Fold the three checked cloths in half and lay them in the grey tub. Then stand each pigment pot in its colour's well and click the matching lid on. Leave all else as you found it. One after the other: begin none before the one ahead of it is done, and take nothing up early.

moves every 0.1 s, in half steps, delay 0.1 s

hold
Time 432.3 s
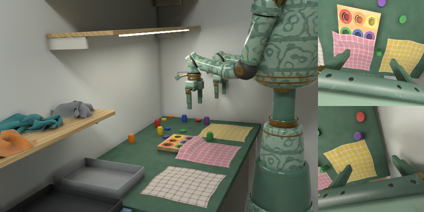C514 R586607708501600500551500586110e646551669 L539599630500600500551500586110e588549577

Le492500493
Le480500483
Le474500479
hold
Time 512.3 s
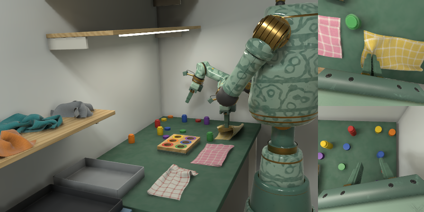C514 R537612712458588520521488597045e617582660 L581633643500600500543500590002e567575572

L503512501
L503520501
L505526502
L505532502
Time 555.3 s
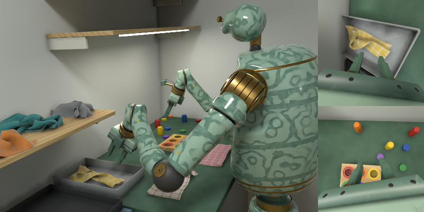C514 R504612641458588520521488597045e577613615 L451622530453586522577552463040e502606457

hold
hold
hold
hold
L504502496497500495500
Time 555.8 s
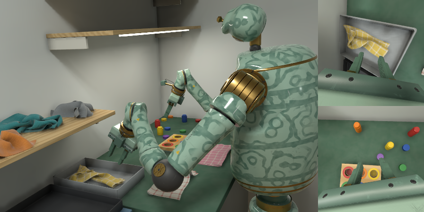C514 R504612641458588520521488597045e577613615 L452622529455586522578550462040e502605457

L512504492495500489497
L521510487492498484500
L528516484488498477500
L531518482488500472500
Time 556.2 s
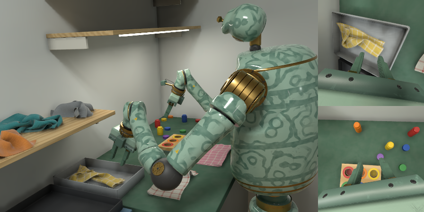C514 R504612641458588520522488597045e577613615 L454623528461590518581543461037e501604457

L533516481487500471500
L534516478485500470500
L534518478486500471500
L529522483487500475500
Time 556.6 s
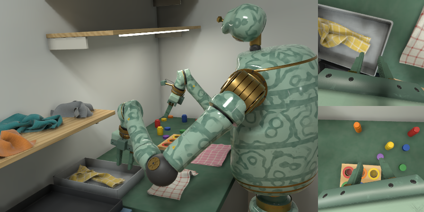C514 R504612641458588520522488597045e577613615 L462628523484598508589518458037e498601457

L522526487489500479500
L518532491492500484500e505506506
L513534494496500488500e513516507
L507534496e514520506
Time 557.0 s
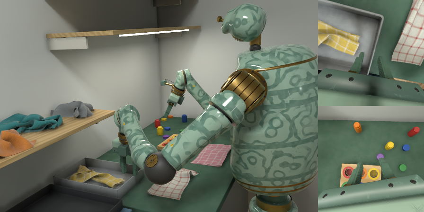C514 R504612641458588520521488597045e577613614 L466634521498600501590502457037e497600458

L504532498499500498500e516520505
L502530499e517520507
L500526500
L500520500
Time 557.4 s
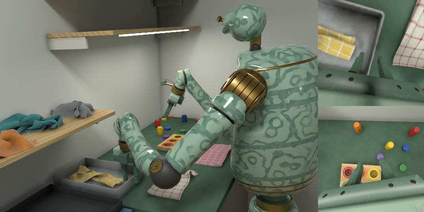C514 R504612641458588520522488597045e577613614 L467642520500600500590500457037e500604459

L500512500
hold
hold
hold
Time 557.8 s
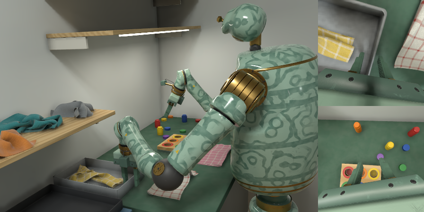C514 R504612641458588520521488597045e577613614 L467644520500600500590500457037e502606459

L502500499500500500462
hold
hold
hold
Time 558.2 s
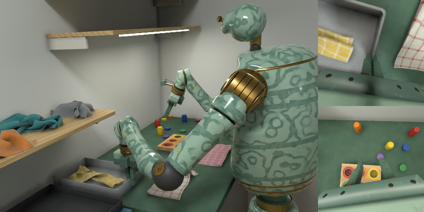C514 R504612641458588520521488597045e577613614 L467644520500600500590500457004e502606459

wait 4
L504498498
L507498496
L512498496
L512500496
L509500496
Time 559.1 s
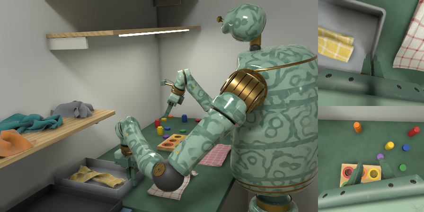C514 R504612641458588520521488597045e577613614 L468644520500600500590500457004e502606458

L509498496
hold
hold
hold
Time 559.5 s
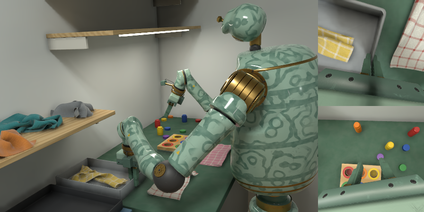C514 R504612641458588520521488597045e577613614 L470644519500600500590500457004e503606457

L504500500500498500500
L511500504500496500500
L516498510500492500500
L520498517500488500500
L520498521500486500500
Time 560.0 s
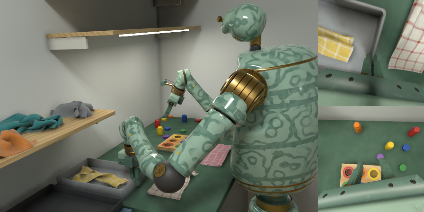C514 R504612641458588520521488597045e577613614 L471644520500600500591500459004e503606457

L518498527500484500500
L515498530500484500500
L514498529500484500500
L514500529500484500500e502504526
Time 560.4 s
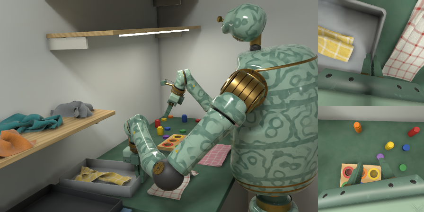C514 R504612641458588520522488597045e577613614 L476644526500600500596500471004e502606461

L514498529500484500500e501504529
L513498529500484500500
L509498531500484500500
L507498532500484500500
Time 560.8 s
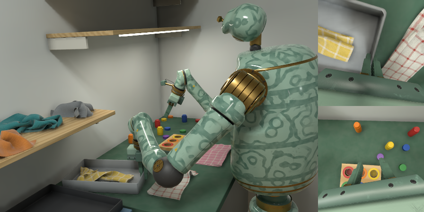C514 R504612641458588520522488597045e577613614 L479644532500600500599500483004e502607466

L507500532500484500500
L507498532500484500500
L507498532500482500500
L507498532500482500500
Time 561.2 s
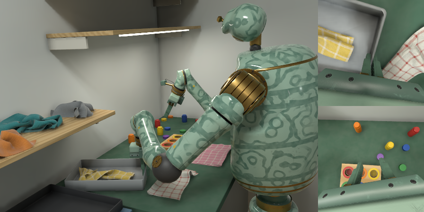C514 R504612641458588520522488597045e577613614 L480644540500600500600500496004e501606473

L506498530500482500500
L506498530500484500500
L507498528500486500500
L506498521500488500500e507502523
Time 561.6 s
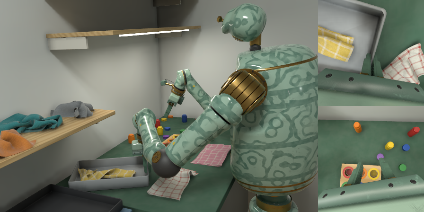C514 R504612641458588520522488597045e577613614 L481644546500600500600500508004e501605479

L505498513500492500500
hold
hold
hold
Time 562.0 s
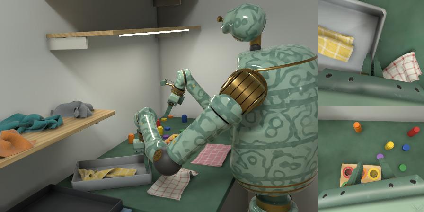C514 R504612641458588520522488597045e577613614 L482644550500600500599500515004e502606483

L500498504500496500500
L501498511500492500500
L502498521500484500500
L499500530500480500500
L499500534500478500500
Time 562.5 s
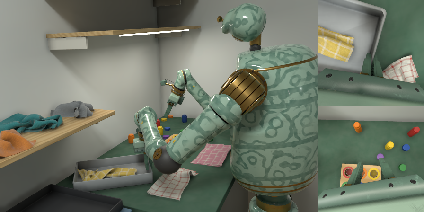C514 R504612641458588520522488597045e578613614 L482644553500600500598500521004e502605485

L502498535500476500500
L500498536500474500500
L500498536500476500500
L501498533500476500500
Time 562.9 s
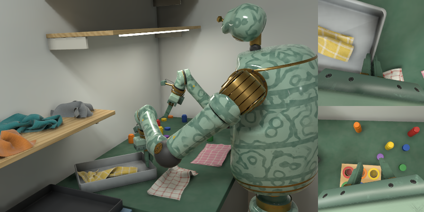C514 R504612641458588520522488597045e577613614 L482644561500600500593500538004e503603493

L500498531500476500500
L499498530500474500500
L500498527500474500500
L499498525500476500500
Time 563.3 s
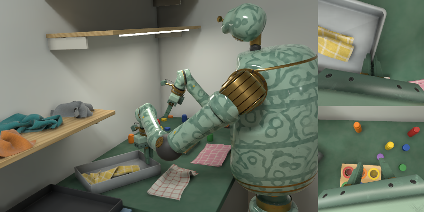C514 R504612641458588520522488597045e577613614 L482644568500600500584500555004e504600500

L502498526500476500500
L501498524500476500500
L500498522500476500500
L499498521500476500500
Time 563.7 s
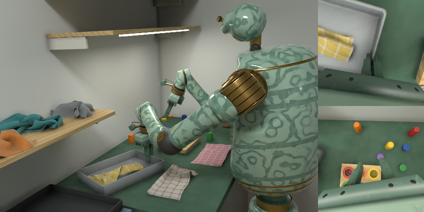C514 R504612641458588520522488597045e577613614 L482644574500600500572500569004e506598506

L497498517501476502500
L498498514500476500500
L497496513500476500500
L498498510500478500500
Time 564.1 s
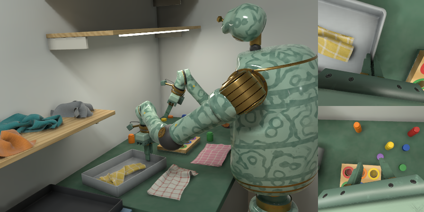C514 R504612641458588520522488597045e577613614 L481644578500600500558500581004e507595510

L497498508500480500500
L498498505500484500500
L499498503500490500500
L501498502500494500500
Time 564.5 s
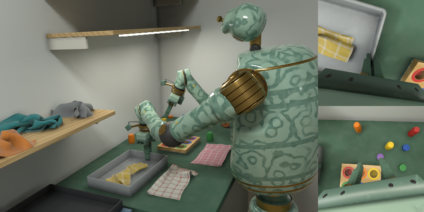C514 R504612641458588520522488597045e577613614 L481644580500600500545500589004e507594513

hold
hold
hold
L500498500500500500525
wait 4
